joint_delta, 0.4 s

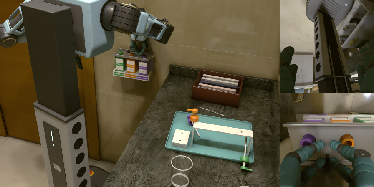R joints 64 6 -77 71 -123 85 134, 513 31 947, 12 4 -99, -31 95 0, 8, tips 19 -12 131, 19 12 131, -19 11 131, -19 -12 131. L joints -41 40 10 137 -112 105 -32, 156 229 924, -41 -39 -82, 54 -83 13, 112, tips 19 66 131, 19 -66 131, -19 -66 131, -19 66 131. Torso joints 803. Base. Camera -816 -959 1644, 69 51 -51, 60 -80 1

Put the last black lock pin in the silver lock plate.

R497499498496498495499501t500500500i500500500m500500500r500499500 B500500500
